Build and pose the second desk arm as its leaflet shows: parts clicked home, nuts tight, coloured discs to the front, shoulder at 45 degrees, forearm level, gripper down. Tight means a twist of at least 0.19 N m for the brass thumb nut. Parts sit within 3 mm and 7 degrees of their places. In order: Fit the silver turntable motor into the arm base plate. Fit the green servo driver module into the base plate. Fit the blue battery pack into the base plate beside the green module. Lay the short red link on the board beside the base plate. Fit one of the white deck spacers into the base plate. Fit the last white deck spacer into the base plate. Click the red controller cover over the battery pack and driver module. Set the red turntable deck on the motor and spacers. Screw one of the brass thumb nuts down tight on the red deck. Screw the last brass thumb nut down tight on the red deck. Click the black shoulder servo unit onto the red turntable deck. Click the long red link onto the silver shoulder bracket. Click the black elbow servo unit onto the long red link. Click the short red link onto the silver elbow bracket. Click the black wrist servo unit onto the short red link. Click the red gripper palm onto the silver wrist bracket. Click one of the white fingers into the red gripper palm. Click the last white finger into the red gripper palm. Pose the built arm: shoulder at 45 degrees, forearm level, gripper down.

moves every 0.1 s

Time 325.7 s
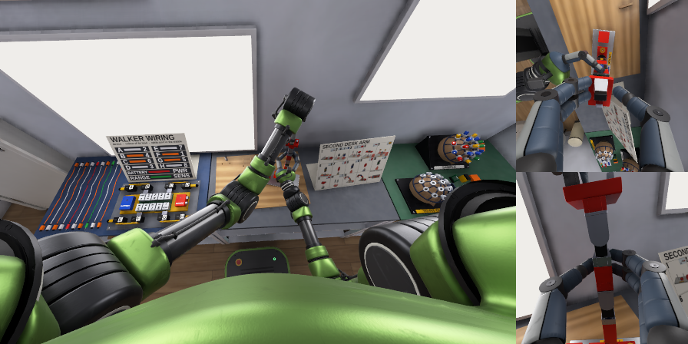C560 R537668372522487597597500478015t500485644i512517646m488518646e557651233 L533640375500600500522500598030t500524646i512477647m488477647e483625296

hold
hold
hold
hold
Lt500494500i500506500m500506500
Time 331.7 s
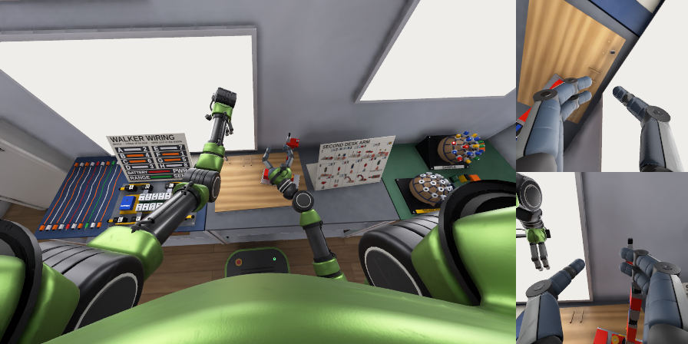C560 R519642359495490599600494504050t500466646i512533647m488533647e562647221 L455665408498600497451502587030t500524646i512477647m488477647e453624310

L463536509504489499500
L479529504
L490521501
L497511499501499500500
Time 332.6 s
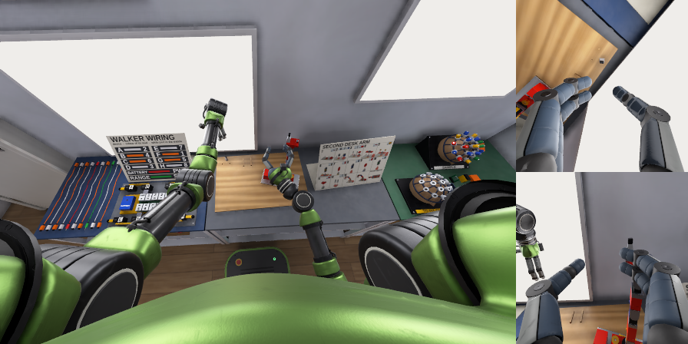C560 R519642359495490599600494504050t500466646i512533647m488533647e562647221 L445677411500600500443500582030t500524646i512477647m488477647e449624310

R500503498e499504501 L500502499e500502501
R500508498e499509501 L500507499e500507501
R500515499e499516501 L500515499e500514501
R500522499e499522501 L500522499e500520501
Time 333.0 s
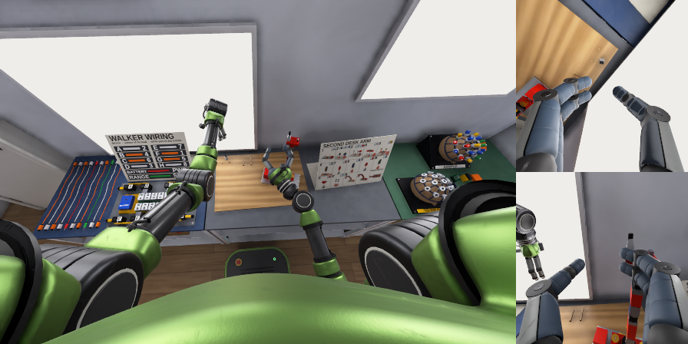C560 R519642359495490599600494504050t500466646i512533647m488533647e562647221 L445677411500600500443500582030t500524646i512477647m488477647e449623310

R500528499e499526501 L500529499e500524501
R500532499e499528501 L500531499e500526501
R500532499e499528501 L500531499e500527501
R500530499e499528501 L500529499e500527501
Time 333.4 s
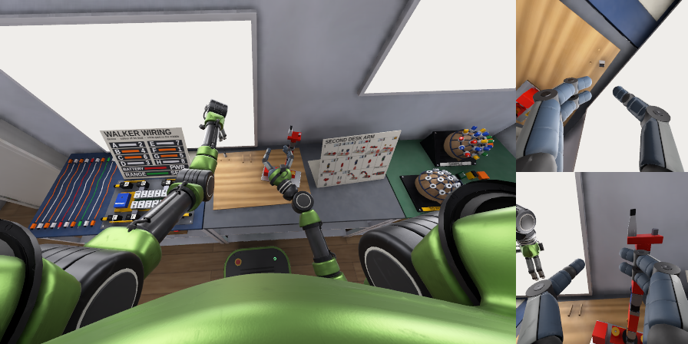C560 R519643359495490599600494504050t500466646i512533647m488533647e562646221 L446679411500600500443500582030t500524646i512477647m488477647e449623310

R500527499e499528501 L500527498e500527501
R500526499e499528501 L500526498e500526501
R500525499e499528501 L500525499e500526501
R500526499e499528501 L500526499e500526501
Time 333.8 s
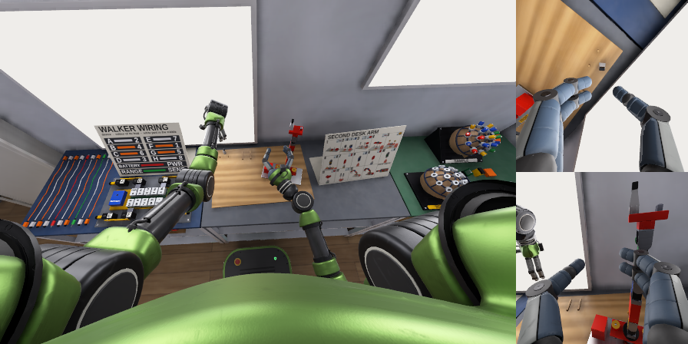C560 R519643359495490599600494504050t500466646i512533647m488533647e562646221 L446679411500600500443500582030t500524646i512477647m488477647e449623310

R500527499e499528501 L500526499e500526501
R499528499e499528501 L500527499e500526501
R499527499e499528501 L500527499e500526501
R499526499e499528501 L500526499e500526501
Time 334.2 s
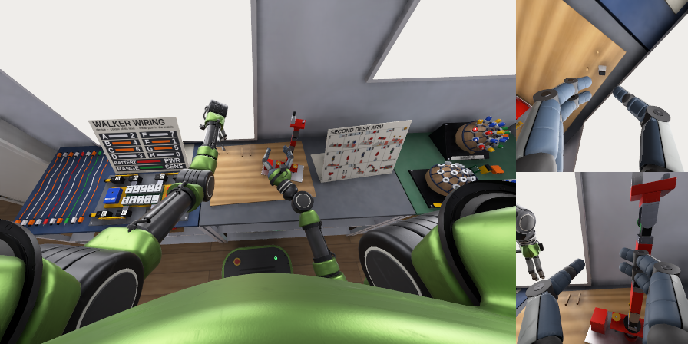C560 R519643359495490599600494504050t500466646i512533647m488533647e562646221 L446679411500600500443500582030t500524646i512477647m488477647e449623310

R500526499e499528501 L500525499e500526501
R500527499e499528500 L499526499e500526501
R500527498e499528500 L499526499e500526501
R500526498e499528500 L500525499e500526501
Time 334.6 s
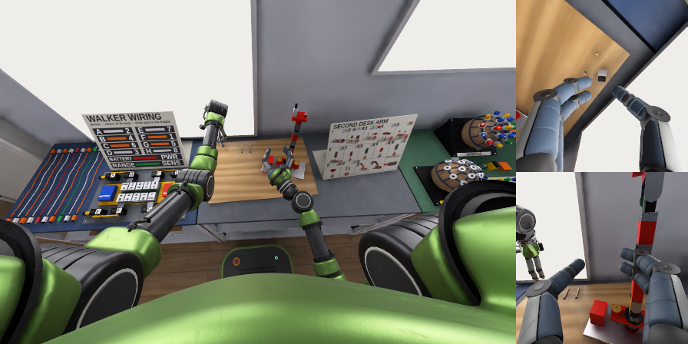C560 R519643359495490599600494504050t500466646i512533647m488533647e562646221 L445679411500600500443500582030t500524646i512477647m488477647e449623310

R500522499e499528501 L500521499e500526501
R500515499e499523501 L500515499e500522501
R500508499
hold
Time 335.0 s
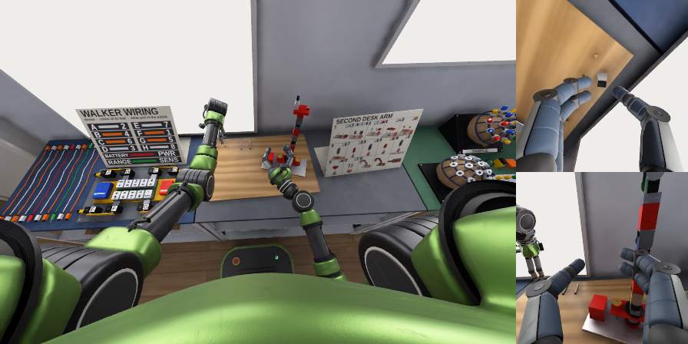C561 R519642359495490599600494504050t500466646i512533647m488533647e562647221 L445677411500600500443500582030t500524646i512477647m488477647e449624310

L500501499
hold
hold
hold
L500505499
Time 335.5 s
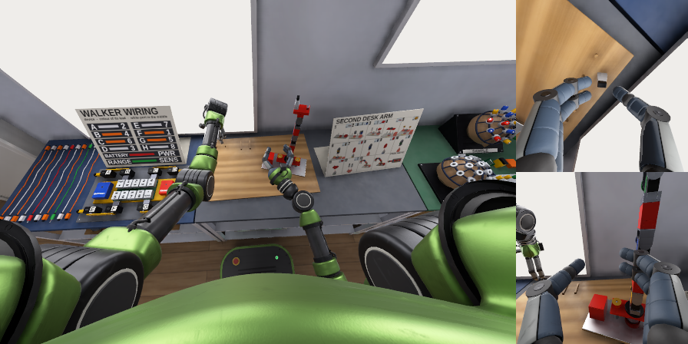C560 R519642359495490599600494504050t500466646i512533647m488533647e562647221 L446677411500600500443500582030t500524646i512477647m488477647e449624310

L500512500
L500522500
L500528500500500499500
L500528499
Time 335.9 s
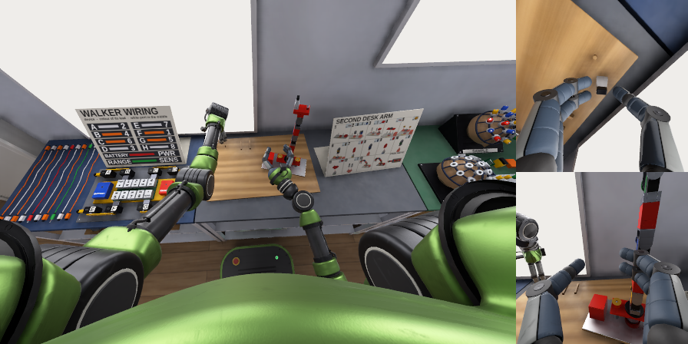C560 R519642359495490599600494504050t500466646i512533647m488533647e562647221 L446684411500600500443500582030t500524646i512477647m488477647e449623310

L500524499
L500517499
L500511499
hold
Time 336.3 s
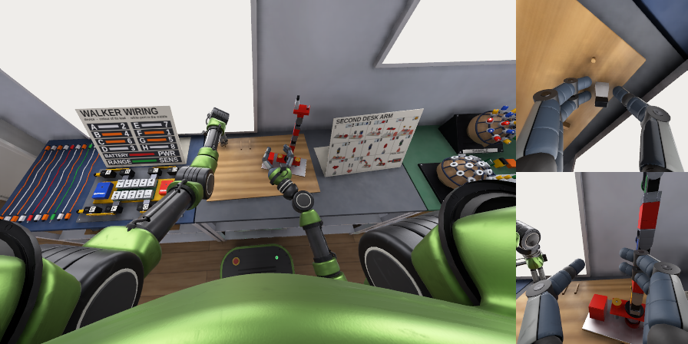C560 R519642359495490599600494504050t500466646i512533647m488533647e562647221 L446690411500600500443500582030t500524646i512477647m488477647e449623311

hold
hold
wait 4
Lt500494500i500506500m500505500
hold
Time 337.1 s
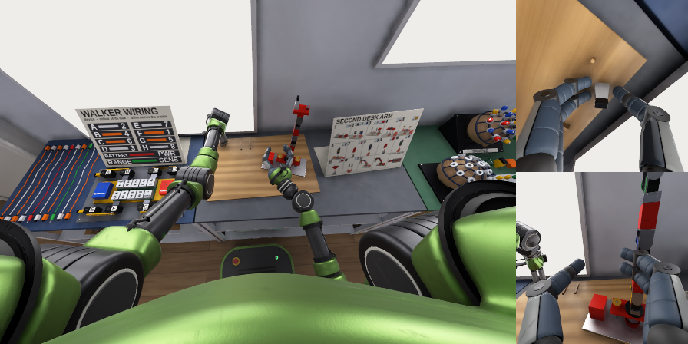C560 R519642359495490599600494504050t500466646i512533647m488533647e562647221 L446690411500600500443500582028t500523646i512478647m488478647e449623311

Lt500494500i500506500m500505500
Lt500494500i500506500m500505500
Lt500494500i500506500m500505500
Lt500499500i500501500m500505500
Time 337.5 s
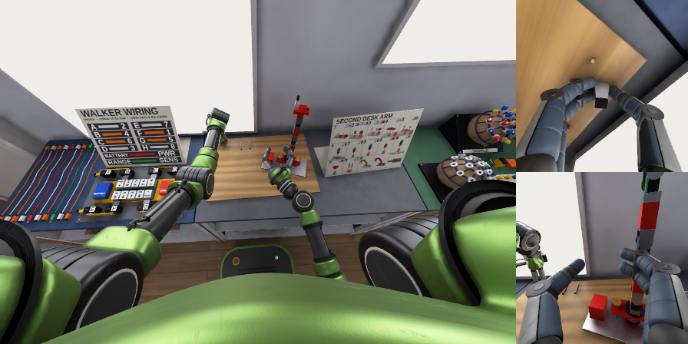C560 R519642359495490599600494504050t500466646i512533647m488533647e562647221 L446690411500600500443500582016t500517646i512484648m488484647e449623311

Lt500496498i500503498m500502499
Lt500493497i500506497m500504498
Lt500490496i500508497m500505497
Lt500491497i500507498
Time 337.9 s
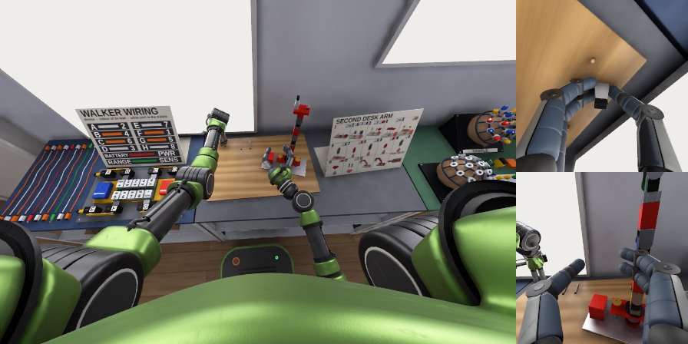C560 R519642359495490599600494504050t500466646i512533647m488533647e562647221 L446690411500600500443500582014t500516646i512485647m488484646e449623311

Lt500492497
hold
hold
R504494498500502500500 L500493499
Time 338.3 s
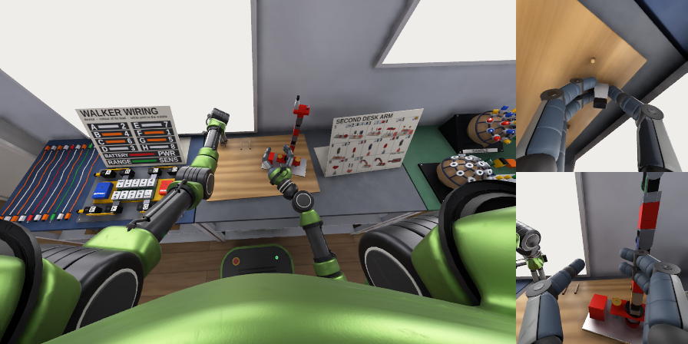C560 R519642359495490599600494504050t500466646i512533647m488533647e562647221 L446690411500600500443500582014t500515645i512484647m488484646e449623311

R509488498500505500500 L501485499500501500500
R517480496501508501500 L507469498499502501500
R523473494501511502500 L515454497499504502500
R529467492503514503500 L528442496498507502500
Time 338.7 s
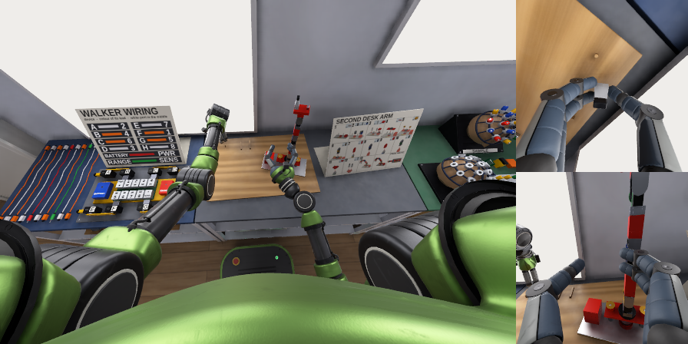C561 R524637358503490599600495497050t500466646i512533647m488533647e563647219 L447683411500600500444500583014t500515645i512484647m488484646e450623310

R531464492504516504500 L540436495497510501500
R527469495504514503500 L549434494497512501500
R520476500503511503500 L555435493497513500500
R513485504 L558438491497513500500
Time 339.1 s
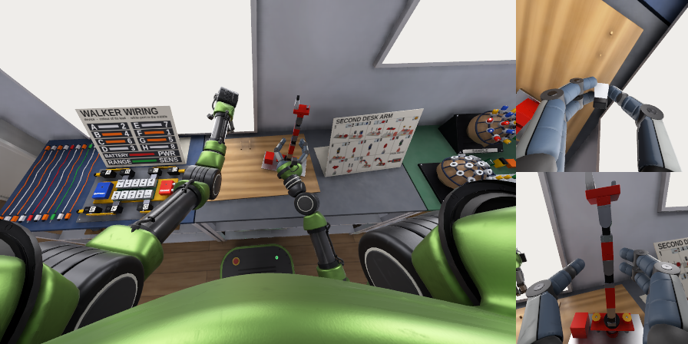C560 R533627357518487598598499482050t500466646i512533647m488533647e563646217 L462662410498600497455502589014t500515645i512484647m488484646e456621312

R507492506 L559439491498514499500
R503496504501501500500 L560440489499514499500
R501498502 L560440489499514498500
L561440487500514498500
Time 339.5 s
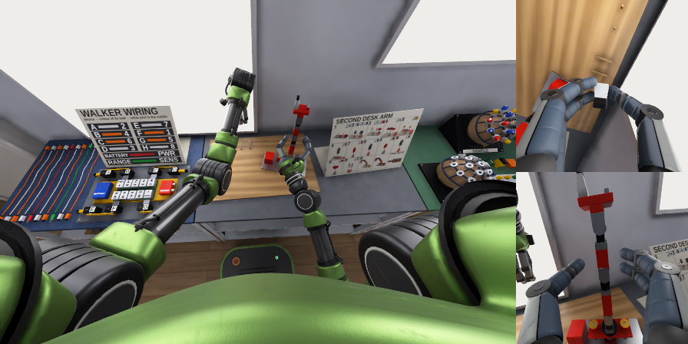C561 R535625359521486597598500479050t500466646i512533647m488533647e562646218 L481643407498600496469503595014t500515645i512484647m488484646e465616314

L560440487500514498500
L560441485501515497500
L560441485501515497500
L560441483501514497500
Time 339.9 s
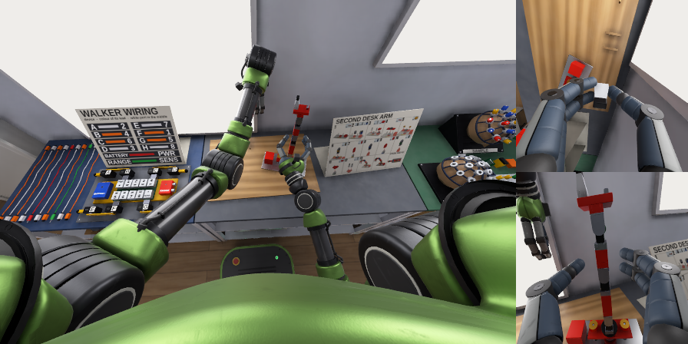C560 R535625359521486597598500479050t500466646i512533647m488533647e562647219 L501624403500600497485503599014t500515645i512484647m488484646e474608316

L559441482502514497500
L559442479502514496500
L559443477502514496500
L558444473501514496500
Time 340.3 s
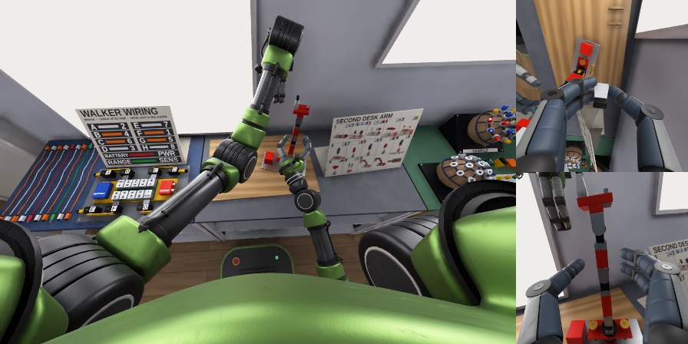C560 R535625359521486597598500479050t500466646i512533647m488533647e562647219 L520605397503600499501501600014t500515645i512484647m488484646e484598317

L557447468501513497500
L552453457499513498500t500493498i500508497
L545463448497513499500
L530480448494511500500
